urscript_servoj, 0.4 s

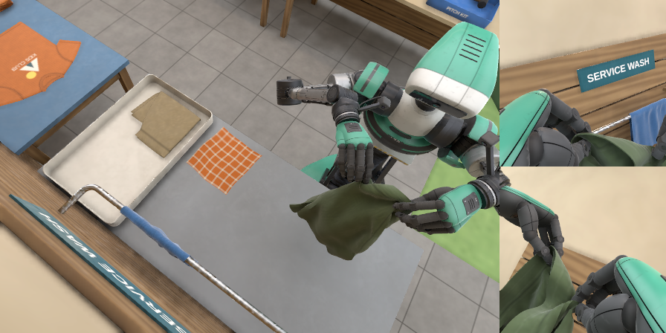R joints 95 49 -40 106 -112 50 -145, 540 -100 611, 61 56 -56, 54 21 81, 0, tips 14 50 120, 22 59 126, 4 50 123, -12 49 122, -27 51 109. L joints 121 24 -59 69 82 -64 43, 581 -5 654, 30 -61 -73, -85 18 -50, 0, tips 13 -47 121, 22 -54 125, 2 -55 125, -12 -48 122, -27 -50 109. Torso joints 254. Base. Camera 925 -212 1234, -37 -18 -91, -56 83 6
servoj([1.6568, 0.8564, -0.7053, 1.8547, -1.9540, 0.8769, -2.5267]) # right
rq_move(255) # right
set_thumb([0.014, 0.050, 0.120]) # right
set_index([0.022, 0.059, 0.126]) # right
set_middle([0.004, 0.050, 0.123]) # right
set_ring([-0.012, 0.049, 0.122]) # right
set_little([-0.027, 0.051, 0.109]) # right
servoj([2.1084, 0.4167, -1.0229, 1.2057, 1.4247, -1.1179, 0.7440]) # left
rq_move(255) # left
set_thumb([0.013, -0.047, 0.121]) # left
set_index([0.022, -0.054, 0.125]) # left
set_middle([0.002, -0.055, 0.125]) # left
set_ring([-0.012, -0.048, 0.122]) # left
set_little([-0.027, -0.050, 0.109]) # left
set_torso([0.254])
set_base([0.000, 0.000, 0.0000])

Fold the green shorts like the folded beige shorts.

servoj([1.6572, 0.8569, -0.7048, 1.8554, -1.9538, 0.8774, -2.5257]) # right
set_thumb([0.020, 0.075, 0.104]) # right
set_index([0.020, 0.034, 0.115]) # right
set_middle([0.004, 0.045, 0.120]) # right
set_ring([-0.012, 0.050, 0.122]) # right
servoj([2.1093, 0.4168, -1.0229, 1.2061, 1.4246, -1.1189, 0.7446]) # left
set_thumb([0.020, -0.076, 0.103]) # left
set_index([0.019, -0.032, 0.115]) # left
set_middle([0.004, -0.043, 0.119]) # left
set_ring([-0.012, -0.048, 0.121]) # left
